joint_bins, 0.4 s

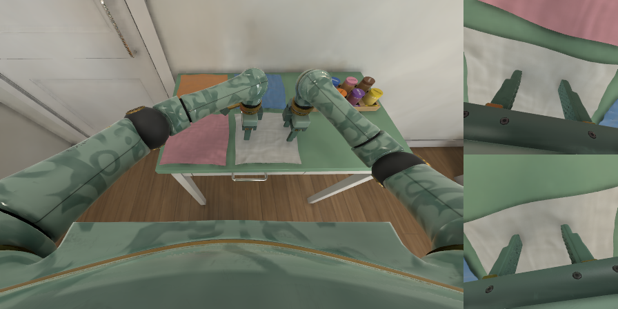R joints 48 31 -44 92 96 -130 -4, 497 -223 858, -1 -1 -100, -100 0 1, 59. L joints 69 -5 -74 61 94 -112 9, 498 -57 864, 0 0 -100, 100 2 0, 56. Torso joints 336. Base. Head 0 62. Camera 131 0 1353, 47 0 -88, 0 -100 0

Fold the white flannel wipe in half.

124 124 129 120 114 137 116 138 123 128 127 126 119 138 121 130 128 128 128 128 128 128
